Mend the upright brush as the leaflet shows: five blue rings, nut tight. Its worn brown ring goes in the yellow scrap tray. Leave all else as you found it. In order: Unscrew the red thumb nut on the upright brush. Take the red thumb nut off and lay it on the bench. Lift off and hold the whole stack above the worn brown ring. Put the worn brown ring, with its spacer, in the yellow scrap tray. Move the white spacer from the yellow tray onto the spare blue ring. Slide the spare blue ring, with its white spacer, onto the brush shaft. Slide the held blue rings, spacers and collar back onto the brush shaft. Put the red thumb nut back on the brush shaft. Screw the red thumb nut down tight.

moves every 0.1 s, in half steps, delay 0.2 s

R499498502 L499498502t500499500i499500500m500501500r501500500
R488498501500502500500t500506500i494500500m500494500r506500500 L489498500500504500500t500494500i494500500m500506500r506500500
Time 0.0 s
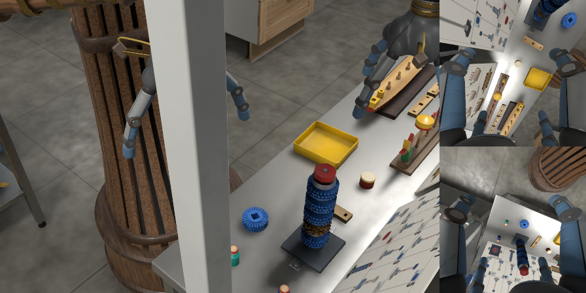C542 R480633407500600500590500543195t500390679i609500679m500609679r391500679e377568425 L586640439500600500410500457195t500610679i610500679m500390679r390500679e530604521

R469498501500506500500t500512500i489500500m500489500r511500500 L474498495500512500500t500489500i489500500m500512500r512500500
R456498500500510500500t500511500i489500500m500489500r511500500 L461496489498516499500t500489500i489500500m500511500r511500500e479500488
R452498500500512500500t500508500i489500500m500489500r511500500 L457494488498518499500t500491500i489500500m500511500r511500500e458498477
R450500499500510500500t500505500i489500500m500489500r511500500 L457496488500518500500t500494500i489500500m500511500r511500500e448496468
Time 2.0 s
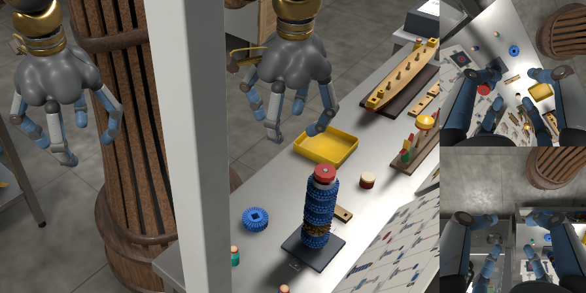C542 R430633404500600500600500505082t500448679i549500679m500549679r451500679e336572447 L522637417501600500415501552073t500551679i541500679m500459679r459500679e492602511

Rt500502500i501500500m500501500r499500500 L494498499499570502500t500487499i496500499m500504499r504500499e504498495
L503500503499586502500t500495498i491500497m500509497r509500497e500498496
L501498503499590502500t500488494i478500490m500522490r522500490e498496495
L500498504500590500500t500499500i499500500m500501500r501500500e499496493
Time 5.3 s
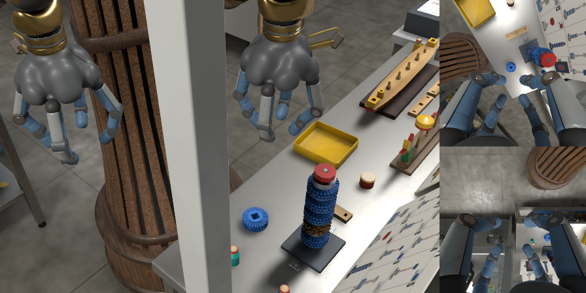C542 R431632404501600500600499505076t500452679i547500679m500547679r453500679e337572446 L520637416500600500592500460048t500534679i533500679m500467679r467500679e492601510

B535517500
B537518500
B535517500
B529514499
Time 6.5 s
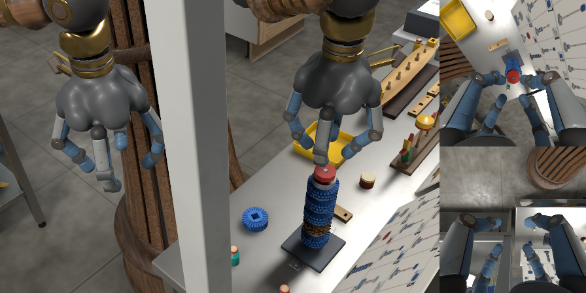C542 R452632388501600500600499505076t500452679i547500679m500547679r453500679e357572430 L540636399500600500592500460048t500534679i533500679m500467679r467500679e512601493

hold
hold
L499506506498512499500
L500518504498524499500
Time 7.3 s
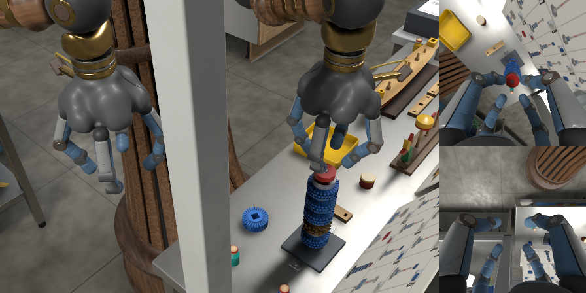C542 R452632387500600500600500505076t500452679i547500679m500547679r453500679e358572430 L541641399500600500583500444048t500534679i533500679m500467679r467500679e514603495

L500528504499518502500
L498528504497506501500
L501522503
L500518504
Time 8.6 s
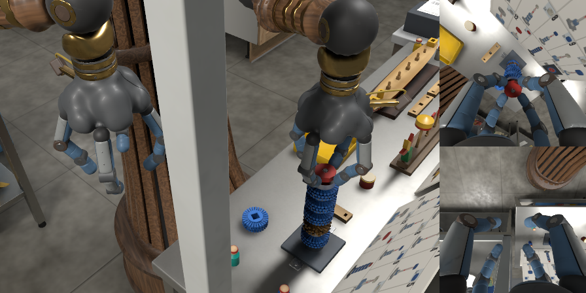C542 R452632387500600500600500505076t500452679i547500679m500547679r453500679e358572430 L541651399500600500574500432037t500528679i528500679m500472679r472500679e517605498

L501498503499490502500t500471481i458500470m500542470r542501470
L501496503499468502500t500474484i462500474m499539474r539501474e487494490
L501496503500444500500t500480488i469499481m498531481r532502481
L501494503500422500500
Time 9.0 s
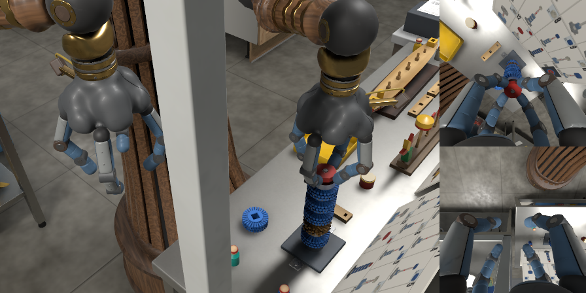C542 R452632387500600500600500505076t500452679i547500679m500547679r453500679e358572430 L541651399500600500578500438033t500526677i526501677m501474677r473499678e516605498

R501498503 L501494503500408500500t500475485i463498475m497537475r538502475
L501496503500402500500t500472483i460499472m498541471r541502471e473488486
L501496503500398500500
L501494503500398500500
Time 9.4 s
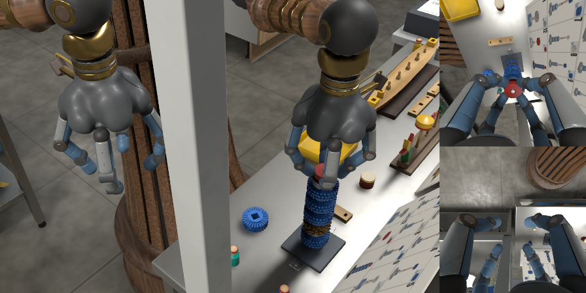C542 R452632387500600500600500505076t500452679i547500679m500547679r453500679e358572430 L541651399500600500600500495033t500526677i526500677m501474677r473499678e513604498

L501494503500398500500i460498472m497541471r541503471e471486483
L501494503500398500500
L501494503501398498500
L501494503501396498500e467480481
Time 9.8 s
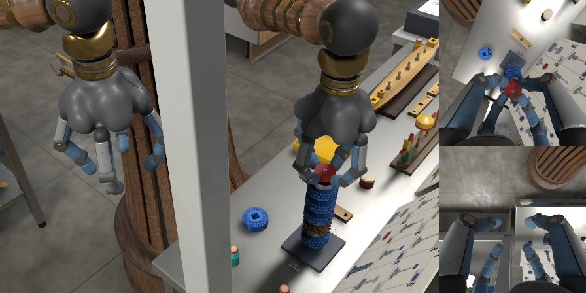C542 R452632387500600500600500505076t500452679i547500679m500547679r453500679e358573430 L541651399500600500566500575033t500526677i526500677m501474677r474499678e505602495

L503494503500396500500
L503494503500398500500
L503494503500398500500e464476477
L503494503500398500500
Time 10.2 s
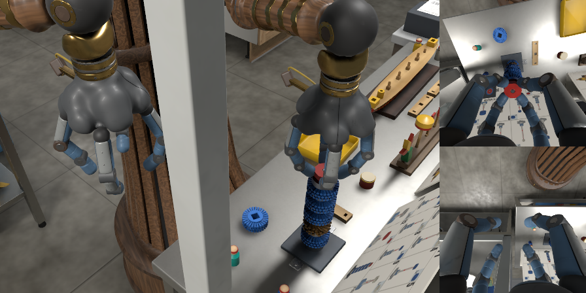C542 R452632387500600500600500505076t500452679i547500679m500547679r453500679e358572430 L541651399500600500502500600033t500526677i526500677m501474677r474499678e499599493

L501494503500398500500
L501494503500398500500m496540471r541504471e462468477
L503494503501398498500
L500494504501398498500
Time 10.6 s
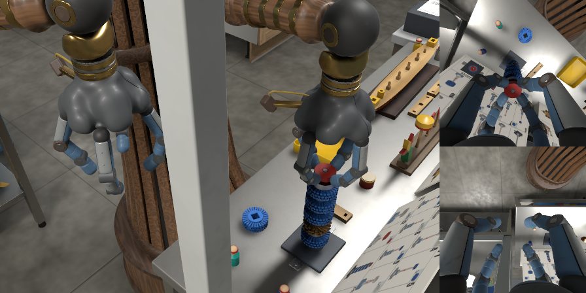C542 R452632387500600500600500505076t500452679i547500679m500547679r453500679e358573430 L541651399499600500430499572033t500526677i526500677m501474677r474499678e492595490

L502494505500396500500e465464476
L502494505500396500500
L501494503501398498500
L500494504501398498500e468458473
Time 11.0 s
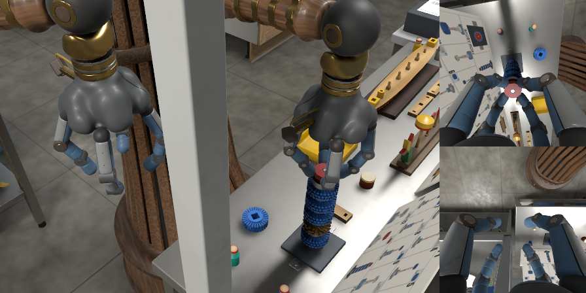C542 R452632387500600500600500505076t500452679i547500679m500547679r453500679e358572430 L541651399499600500400499500033t500526677i526500677m501474677r474500678e483588486

L500494504498398499500
L501494503500398500500
L501494503501398498500
L501494503501398498500
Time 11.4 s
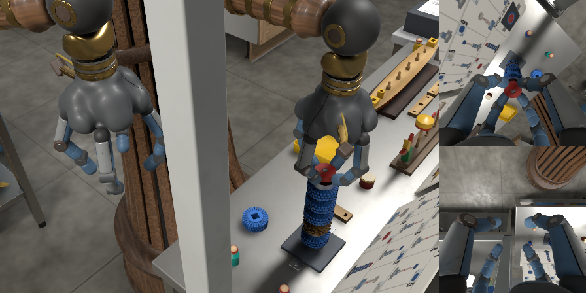C542 R453632387500600500600500505076t500452679i547500679m500547679r453500679e358573430 L541651399499600500430499429033t500526677i526500677m500474677r473500678e476579481

L500494504500402500500e482454472
L501494503500438500500
L501496503501478498500
hold
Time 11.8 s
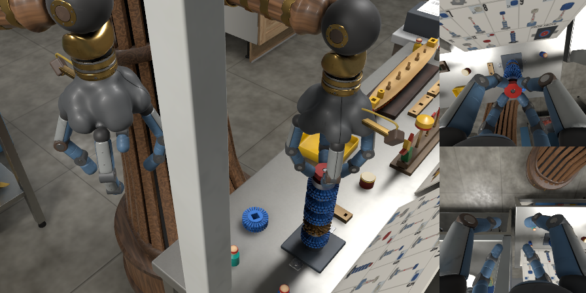C542 R452632387500600500600500505076t500452679i547500679m500547679r453500679e358572430 L541651399499600500496500400033t500526677i526500677m500474677r473500678e471570476

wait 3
L501494503
hold
L501492503
hold
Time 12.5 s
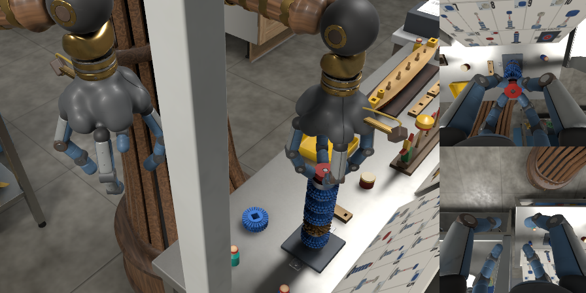C542 R452632387500600500600500505076t500452679i547500679m500547679r453500679e358572430 L541651399500600500500500400033t500526677i526500677m500474677r473500678e470569475

hold
L501492503500502500500t500484492i476500487m498524487r525501486
L501494503500504500500t500498499i497500499m500503499r503500499
L501494503500504500500t500501500i501500500m500499500r499500500
L501494503500506500500t500501500i501500500
L501496503500506500500t500501499i501500499m500499499r499500499
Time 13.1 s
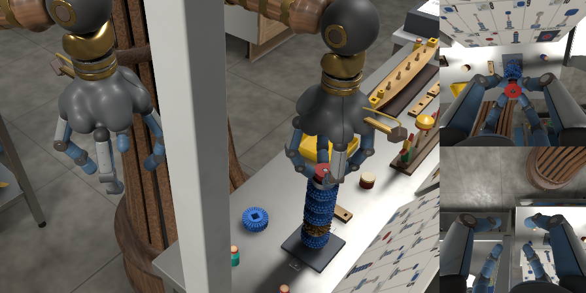C542 R452632387500600500600500505076t500452679i547500679m500547679r453500679e358572430 L541651399500600500498500400036t500528678i527500678m500472678r472500679e470569475

L500498504500508500500t500502499i502500499m500499499r499500499
L500498504500530500500t500504499i503500499m500497499r497500499
L501498503500556500500t500503500r498500500
L503498503499578502500i503500501m500497501r497500501
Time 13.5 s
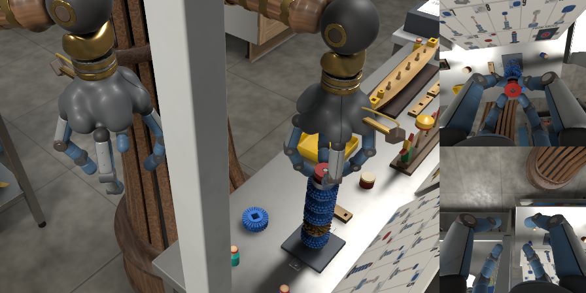C542 R452632387500600500600500505076t500452679i547500679m500547679r453500679e358572430 L541650399500600500485500401041t500531677i530500677m500470677r469500678e471570476

L502500505499592502500t500501501i503500501m500497501
L503500503500598500500t500502501i503500501r498500500
L501500503500598500500r498500501e528532515
L501500503499598502500t500501501
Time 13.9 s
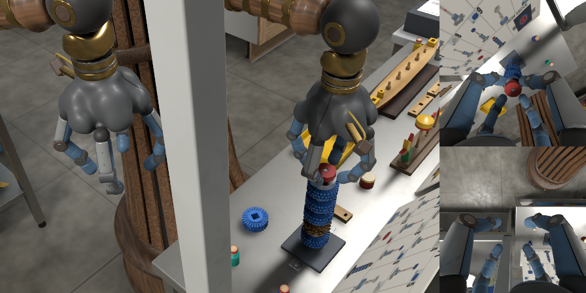C542 R453632387500600500600500505076t500452679i547500679m500547679r453500679e358572430 L541650399500600500433500425046t500533678i533500678m500467678r467500678e474576479

L501498503499598502500t500501501i501500501m500499501
L502498505499598502500
L500498504499598502500
L503500503499598502500e533526510
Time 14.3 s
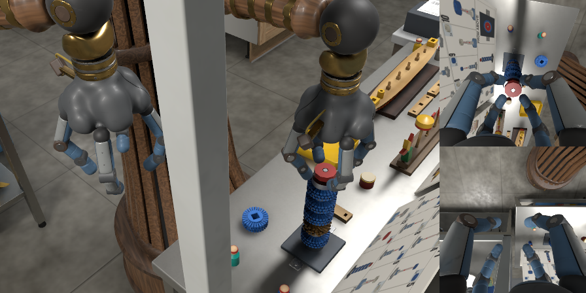C542 R452632387500600500600500505076t500452679i547500679m500547679r453500679e358572430 L541650399500600501400500492050t500535679i534500679m500465679r465500679e481585484

L503500503500598500500
L501500503500598500500
L501500503499598502500
L501498503499598502500e534516507
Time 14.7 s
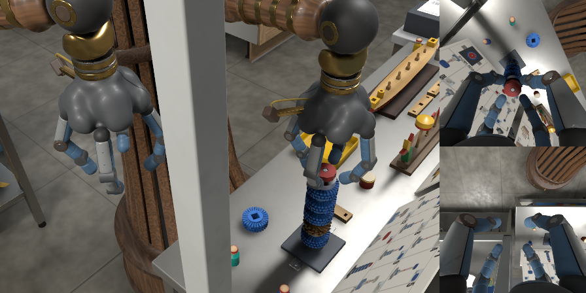C542 R453632387500600500600500505076t500452679i547500679m500547679r453500679e358573430 L541650399501600500423500564050t500535679i535500679m500465679r465500679e488592488

L501498503500598500500
L501498503500598500500
L503500503499598502500
L501498503501598503500e530510502
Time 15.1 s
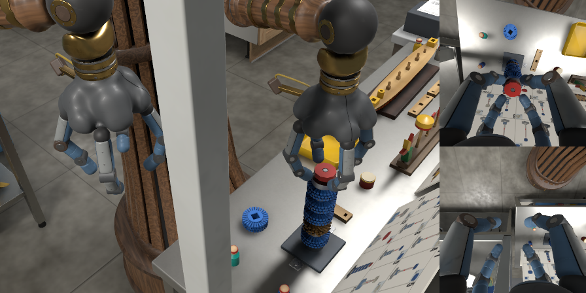C542 R452632387500600500600500505076t500452679i547500679m500547679r453500679e358572430 L541650399501600500488500599050t500535679i535500679m500465679r465500679e496597492

L500500504500596500500
L501498503500598500500
L502498505500592500500e525506502
L501498503499556502500
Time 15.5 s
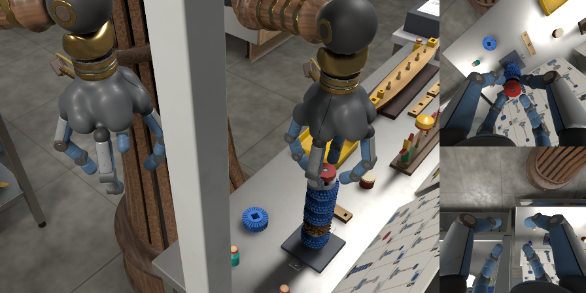C542 R452632387500600500600500505076t500452679i547500679m500547679r453500679e358573430 L541650399501600500568499574050t500535679i535500679m500465679r465500679e505602495

hold
hold
hold
hold
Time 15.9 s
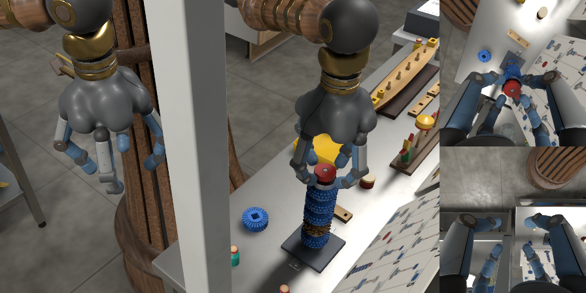C542 R452632387500600500600500505076t500452679i547500679m500547679r453500679e358572430 L541650399500600500584500555050t500535679i535500679m500465679r465500679e507602495

hold
L500500504
hold
L501500503
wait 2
L503498503500498500500t500497500i496500500m500504500r504500500
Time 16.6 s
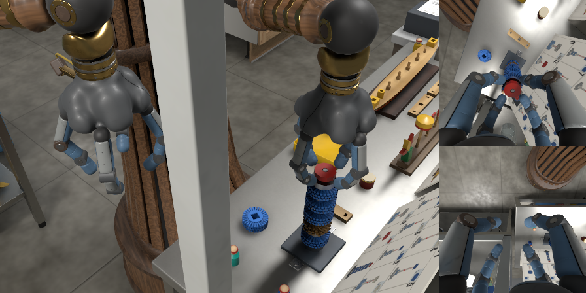C542 R452632387500600500600500505076t500452679i547500679m500547679r453500679e358572430 L541651399500600500583500555050t500535679i535500679m500465679r465500679e507602496

L503498503500496500500t500491500i491500500m500509500r510500500
L500498504499496502500t500496500i497500499m500503499r503500499
L500498504499496502500t500491496i486500494m500514494r514500494
L501500503500494500500t500481490i471500484m500529484r529500484
L501498503500490500500t500471483i459500473m500542473r542500473
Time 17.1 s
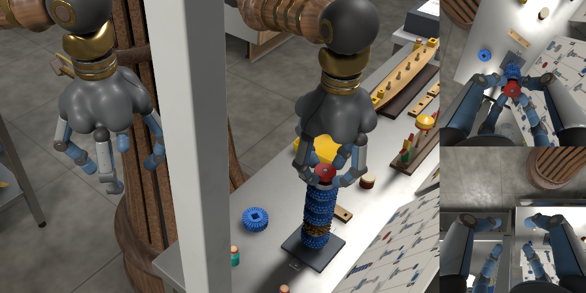C542 R452632387500600500600500505076t500452679i547500679m500547679r453500679e358572430 L541651399500600500582500557038t500528679i529500679m500471679r471500679e507602496

L501496503500470500500t500471482i458500470m500542470r542499470
L501496503500444500500i459501471r542499470
L501496503498420499500m501542471e473486486
L501496503498404499500
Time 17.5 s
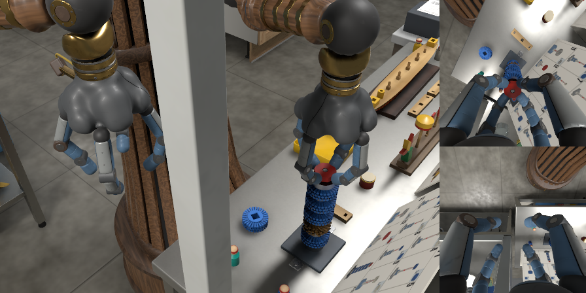C542 R452632387500600500600500505076t500452679i547500679m500547679r453500679e358572430 L541651399500600500575500567031t500525677i525499677m499474677r475501677e506602495

L501496503500398500500
L501496503500396500500e464476477
L503496503500396500500
L503496503500396500500
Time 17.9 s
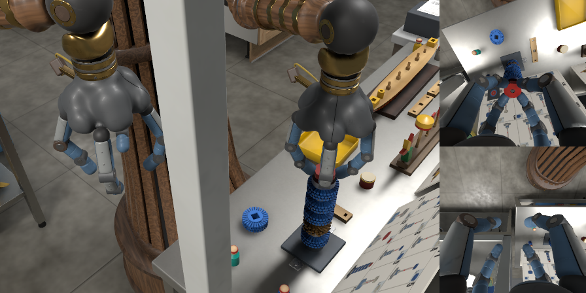C542 R452632387500600500600500505076t500452679i547500679m500547679r453500679e358572430 L541651399500600500515500599031t500525677i525499677m499475677r475501677e500599494

L503496503500396500500e463472475
L503496503500398500500
L501496503500398500500
L501496503500396500500
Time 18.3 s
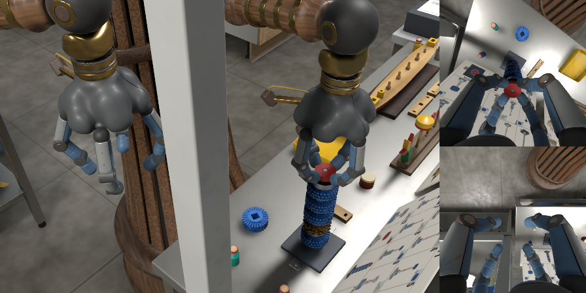C542 R452632387500600500600500505076t500452679i547500679m500547679r453500679e358572430 L541651399500600500439500579030t500525677i525499677m499475677r475501677e491594490

L503496503500396500500m502541471r542497470e462460472
L503496503501398498500
L503496503501398498500
L503496503500396500500
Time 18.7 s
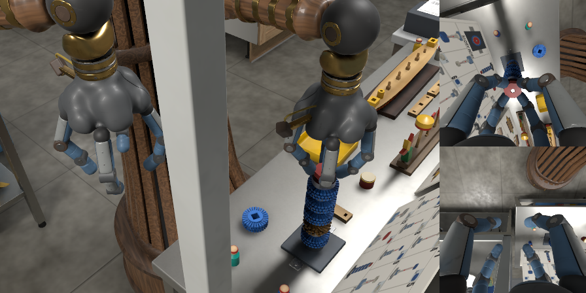C542 R453632387500600500600500505076t500452679i547500679m500547679r453500679e358572430 L541651399499600500401499511030t500525677i525500677m499475677r475501677e483588486

L503496503500396500500
L503496503501398498500e473454473
L503496503501398498500
L503496503500396500500
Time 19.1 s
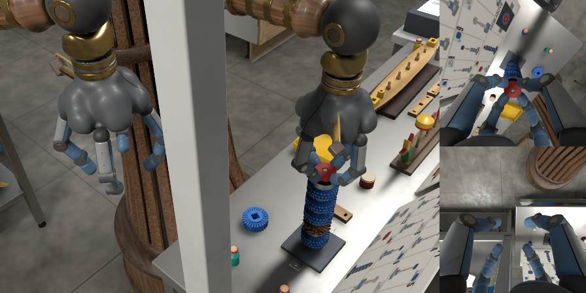C542 R452632387500600500600500505076t500452679i547500679m500547679r453500679e358572430 L541651399499600500423500436030t500525677i525500677m499475677r475501677e476579481

L503496503500398500500
L503496503501402498500
L503496503501402498500
L503496503501404498500
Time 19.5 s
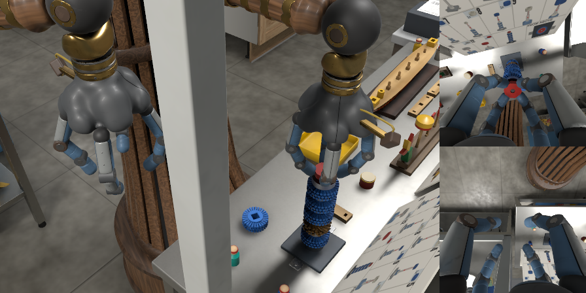C542 R452632387500600500600500505076t500452679i547500679m500547679r453500679e358572430 L541651399499600500491500400030t500525677i525499677m499475677r475501677e471570475

L501496503500436500500e493470482
L501496503500476500500i460502472m503541471r542497470
hold
hold
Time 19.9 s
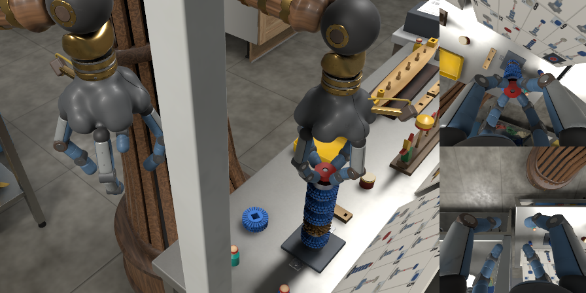C542 R452632387500600500600500505076t500452679i547500679m500547679r453500679e358572430 L541651399499600500554500416030t500525677i525499677m499475677r475501677e468562471

L503496503498504499500t500483490i474502485m502527484r527498484
L503496503498506499500t500497499i495500498m500505498r505500498
L501496503500506500500t500501500i501500500m500499500r499500500
L501498503500506500500t500501500i501500500
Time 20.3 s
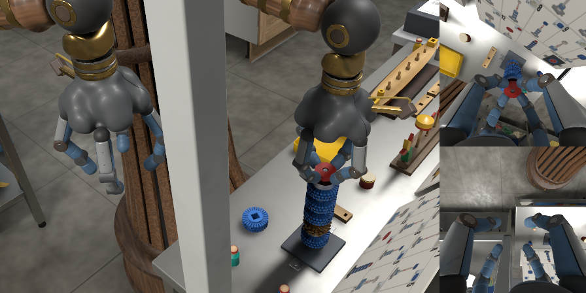C542 R452632387500600500600500505076t500452679i547500679m500547679r453500679e358573430 L541651399500600500554500416031t500525677i525499677m499474678r474501678e468562472

L501498503500506500500t500501499i501500499m501499499r499499499
L501498503500510500500t500502499i502501499m501499499r499499499
L500498504500532500500t500503499i503501499m501497499r498499499
L500498504500556500500t500502500i503500500r498500500
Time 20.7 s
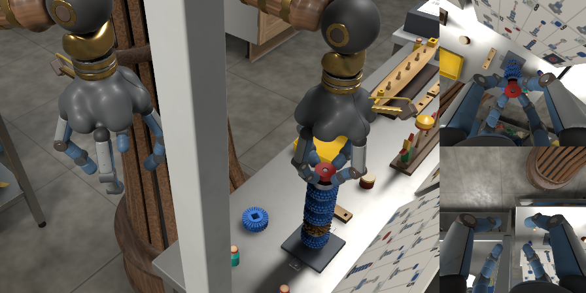C542 R453632387500600500600500505076t500452679i547500679m500547679r453500679e358573430 L541650399500600500551500414036t500527678i527499677m498472678r471501678e468562472

L501500503500578500500t500502501m500497501r497500501
L501500503500592500500t500502501i503500501m501497501r497500501
L501500503500598500500t500503501i503501502m501498501
L501498503499602502500i503501502m501498501e521534516
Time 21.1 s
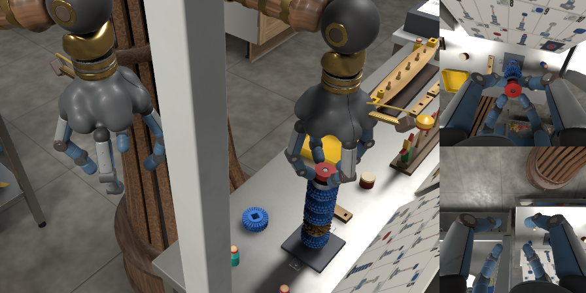C542 R452632387500600500600500505076t500452679i547500679m500547679r453500679e358573430 L541650399500600501504501400042t500531677i530499677m499469678r469501678e471570475

L500498504499604502500t500502501r499499500
L502500505499604502500
L503500503499602502500i501500500
L501500503499602502500
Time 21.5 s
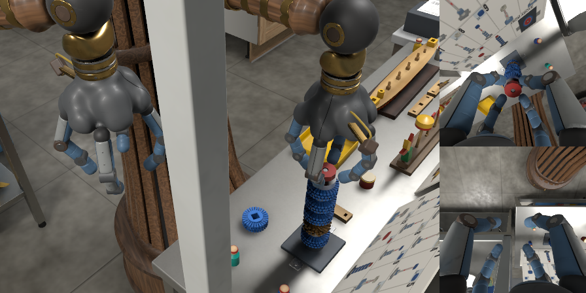C542 R453632387500600500600500505076t500452679i547500679m500547679r453500679e358573430 L541650399500600500440501420047t500533678i533500679m500467679r467500678e474576479

L501500503500602500500e532532516
L501500503500602500500
L501498503499602502500
L502498505499602502500
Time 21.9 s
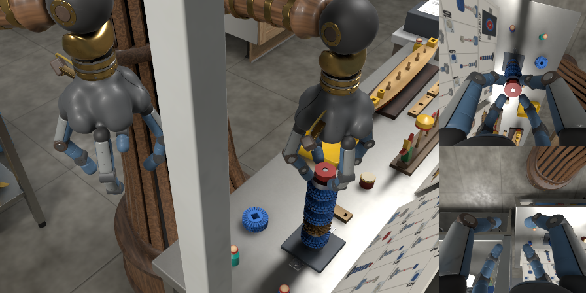C542 R453632387500600500600500505076t500452679i547500679m500547679r453500679e358572430 L541650399501600501401501488048t500534679i534500679m500467679r467500678e481585484

L503498503499602502500e537524510
L501500503499604502500
L501500503499604502500
L501500503500602500500e536518507
